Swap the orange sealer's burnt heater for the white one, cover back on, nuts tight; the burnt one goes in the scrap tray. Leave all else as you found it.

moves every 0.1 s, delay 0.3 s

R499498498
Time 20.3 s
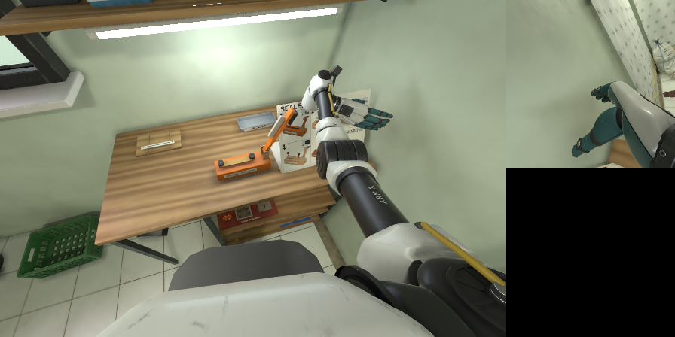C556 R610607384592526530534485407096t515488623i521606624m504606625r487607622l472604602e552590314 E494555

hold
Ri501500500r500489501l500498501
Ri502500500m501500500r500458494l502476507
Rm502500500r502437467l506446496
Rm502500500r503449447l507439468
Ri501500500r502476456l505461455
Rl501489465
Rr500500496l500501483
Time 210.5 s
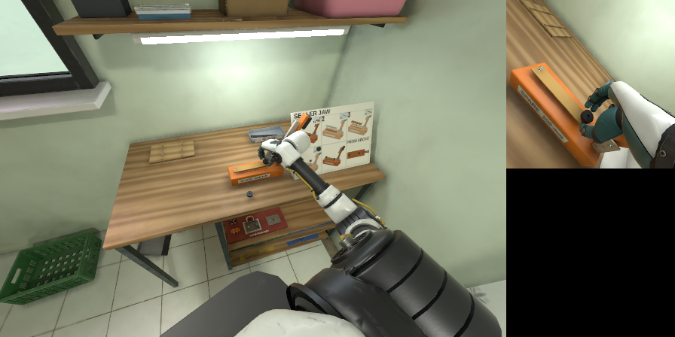C547 R517644395492599512443485581031t515524625i524570625m507570626r490540566l479539560e573615301 E466545

R499498499500502500500t500507498i500498499m499497498l500500499
R499498499500502500500t501514496i499494498m499494497r500500497l500500498
R499498499500502500500t502521493i499492497m499491496l501500497
R499498499500512500500i499491497r500500497
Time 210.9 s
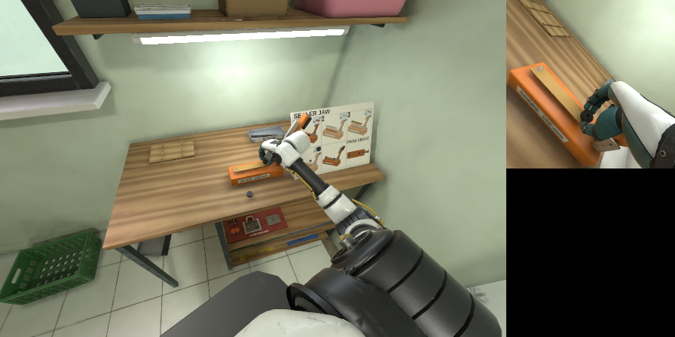C547 R517644395492599512444485582022t515528625i524565626m507565626r490540566l479539560e573616300 E466545

R498498499500527500500t502521493i499490497m500491496r500500497l501501497
R498498499501540500500i498490497
R498498500501546499500r500500497l500500498
R498498500500549499500r500500497l500500498
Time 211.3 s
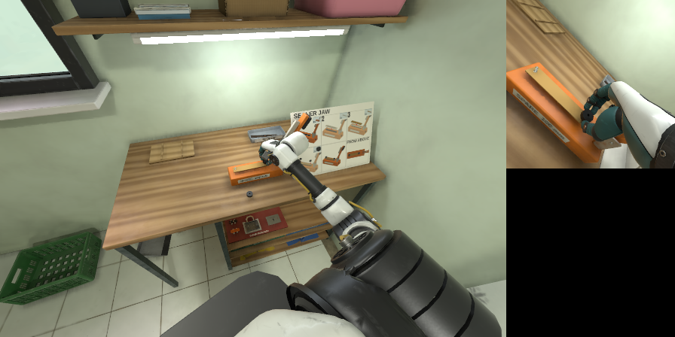C547 R517644395493599512454486588019t515530624i524564625m506563625r490540563l479539557e571617300 E466545

R498498500500553499500
R498498501500559499500t503521493m500491497r499501497l500501498
R498498501500560499500
R498498501500559499500
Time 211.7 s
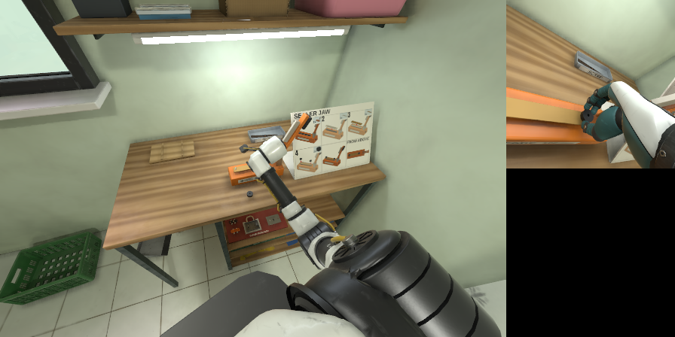C547 R518644395502599514517486598019t514530624i524564625m506563624r491540559l479539554e549628296 E466545

R499498501501554498500t504521493i499492498r500501499l500501499
R500498501500547498500
R500498501500542499500t505519494m499492497r500502499l500501499
R500498501500537500500t505518494i498493498
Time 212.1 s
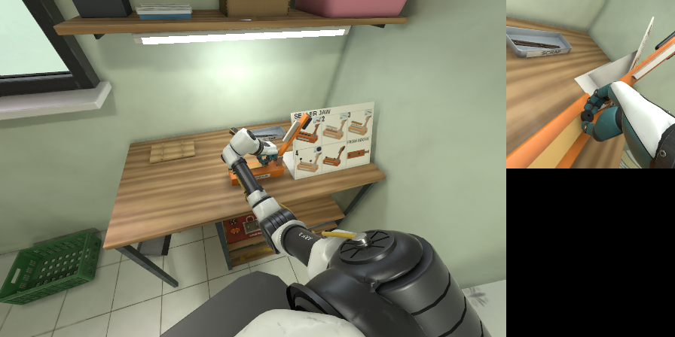C547 R517644395511599508583487555018t513530624i524564625m507563625r490541557l479540552e522623304 E466545

R501498500500526500500t505516495i498494498m500493497
R501498499
hold
Rt505519494i499492498m500492497
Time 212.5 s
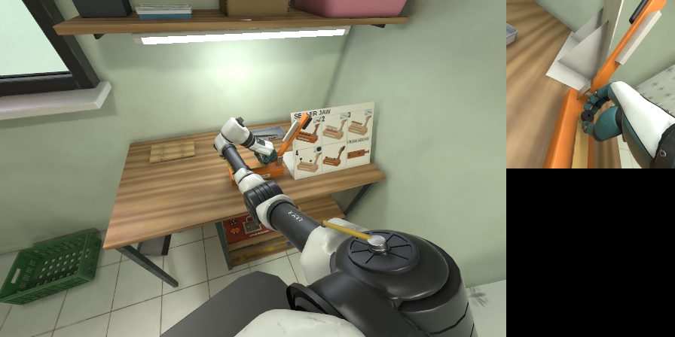C547 R517644395514599500599486502018t513530624i524564625m506564625r490543556l478542551e510607317 E466545

Rt504517495i499493498m500493497
Rt501507498i500497499m500497499
R501498499500498500500t500499500i500501500m500501500
R501496499500487500500t500497500i500503500m500503500
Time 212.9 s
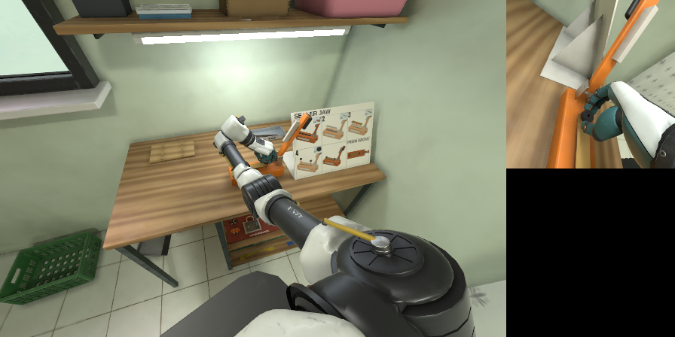C547 R517644395514599499599486497019t514530624i524564625m506564625r490543556l478542551e509604319 E466545

R501495499500474500500t500496500i499505500m500505500
R500494497501466499500t500497500i500504500
R500495497501460500500i500501500
R500496497500453500500
R502497497500448500500t501499500i500500501m500501500r500498504l501498502
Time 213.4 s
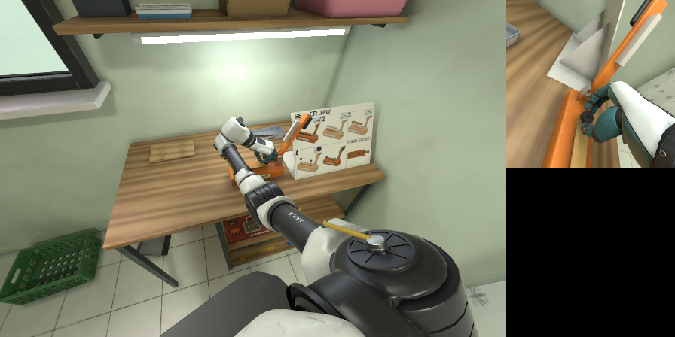C547 R518644395514599502598486515026t514526624i523567625m507567625r490543556l478542551e512610314 E466545

R502498497500443500500i500501500r500499504l501497503
R502498498501441500500r500498507l500498505
R501498499501442500500i500501500
R500499499500447501500r500499505l500500502
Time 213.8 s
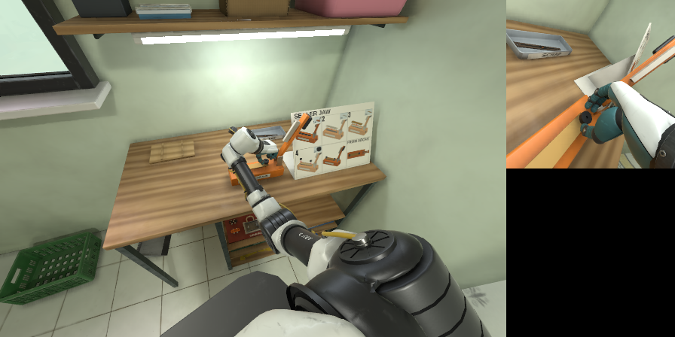C547 R518643395510599510569486571029t514524624i523568625m506569625r490542557l478541552e524625302 E466545

R500500499500452501500r500500502l501500502
R501502499500454501500r500500502
R501503499500457501500
R501501500500470501500l500500502
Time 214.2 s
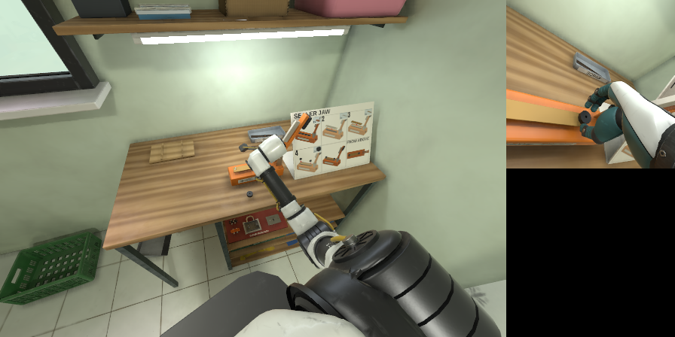C547 R517643395501599515498485599031t515524624i524570625m506570625r490540564l478539556e551627297 E466545

hold
R500499500499498501500
hold
hold
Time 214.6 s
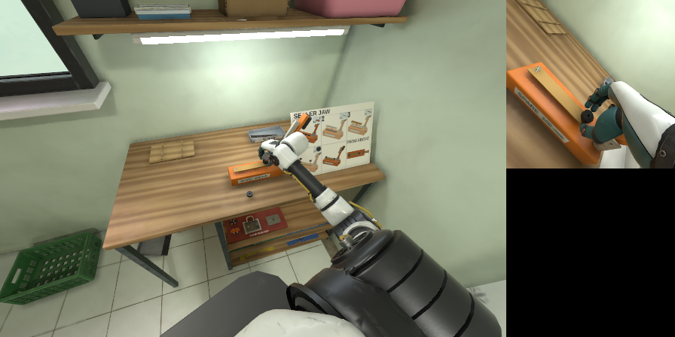C547 R517644395493599513445485582031t515524624i524570626m506570625r490540566l479539558e572617300 E466545

R500498499t500503500i500496500m500497500
R500498499500501500500t500505500i500494500m500495500
R500498499500502500500i500494500
R499498499500502500500t500504500m500496500
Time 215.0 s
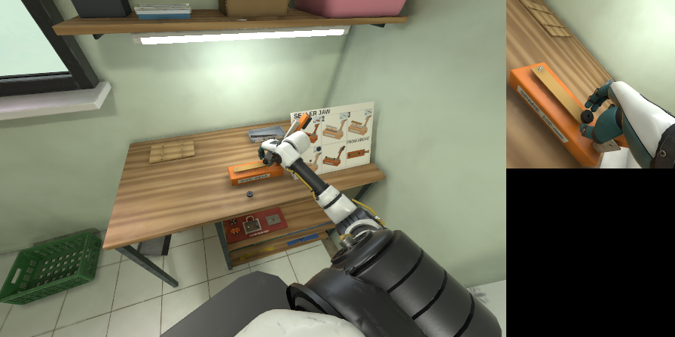C547 R517644395492599512443485581031t515524624i524570626m506570625r490540566l479539559e573616300 E466545

R499498499500502500500t501506499i500496499m500498499
R499498499500504500500t501511497i499494498m500496498r500500497l501500497
R499499499500518500500t501514496i499493498m499495498
R498498499500533500500i499493498r500500497
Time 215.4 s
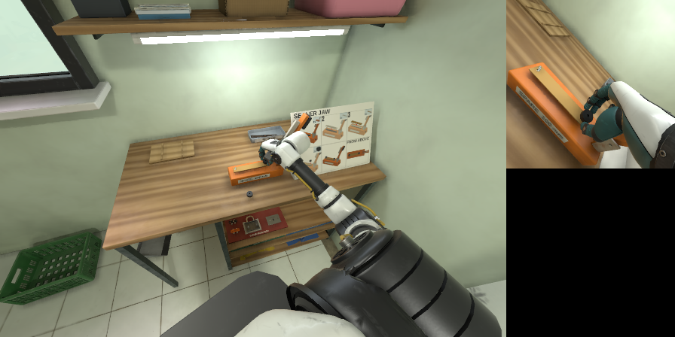C547 R517644395492599512445485582022t515527624i524565626m506565625r490540566l479539559e573616300 E466545

R498498499500542500500t502515495i499491497m500494498r500500497l501500497
R498498500500547499500t503517495i498490497m500493498
R498498500500551499500t503519494i498489497m500492497r500500497
R498498500500556499500t503521493r500500497l500500498
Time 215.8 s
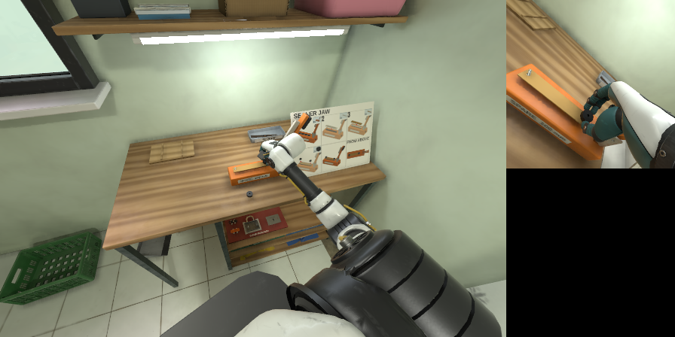C547 R517644395494599513466485593019t514529624i524564625m506564624r490540563l479539557e565621298 E466545

R498499500500560499500
R498499500500560499500t504520494r500501497l500501498
R498498501500558498500
R499498501500551498500t504518495i498491497m500494498l500501499
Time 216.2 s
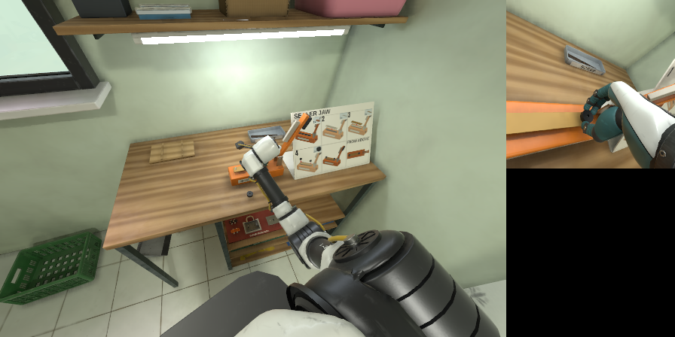C547 R518644395504599513534486593018t514529624i524563625m506562624r490540560l479539554e538628297 E466545

R499498501500544499500t504516495i498492497m500495498r499501499l500501499
R500498500500540499500t505515496i499493498
R500498500500534500500t505513496i499494498m500496498r499501499l500501499
R500498500500520500500t505515496i499493498m500495498r500502499
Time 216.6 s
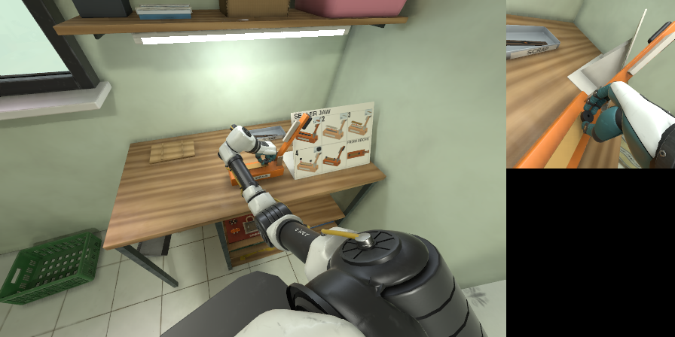C547 R518644395513599506590486542018t513529624i524563625m506563624r491541557l479540552e516618308 E466545

R501498499500508500500t505516495i498492497m500494498l500501500
R501498499t505519494i498490497m500492497
Rt505520494i498489497m500492497
hold
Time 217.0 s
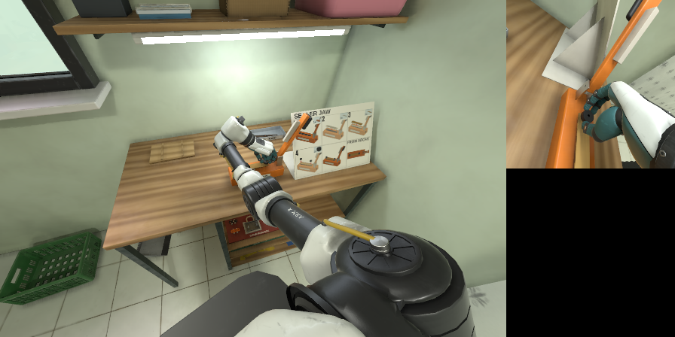C547 R517644395515599500599485499019t514530624i524563625m506564625r490542556l478541551e509604318 E466545

Rt503514496i499493498m500495498
R500498499500499500500t501503499i500498499m500499499
R500497499500494500500t500498500i500502500m500502500
R500496499500482500500t500496500i500504500m500504500
R501495499501470500500t500496500i500504500m500504500
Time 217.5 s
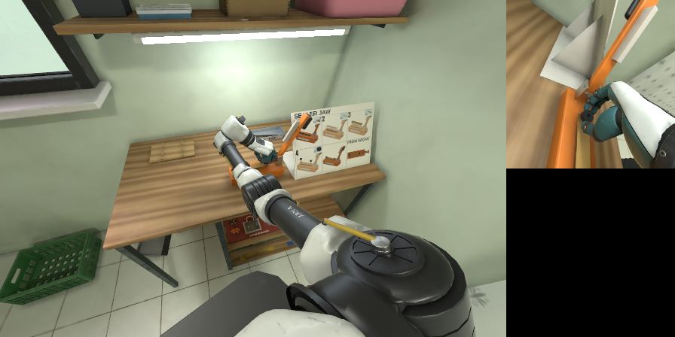C547 R517644395515599499599485497019t514529624i524563626m506563625r490543556l478542551e509603319 E466545

R501494497501463500500
R501495497500457500500i500503500m500502500r500498502l500499502
R500496497500452500500t501499500r500497503l501498503
R501498497500446500500m500501501r500498506l501498506
